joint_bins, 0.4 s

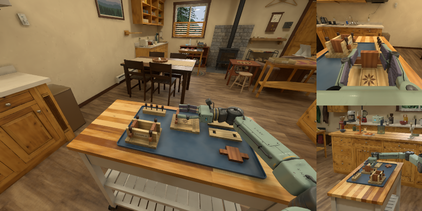R joints 69 89 -91 86 -6 70 -90, 755 -1 999, 4 100 -9, 100 -4 1, 60. Torso joints 614. Base. Camera 243 18 1364, 82 17 -55, 20 -98 0

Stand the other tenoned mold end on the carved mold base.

133 142 136 110 104 181 106 137 128 128 128 128
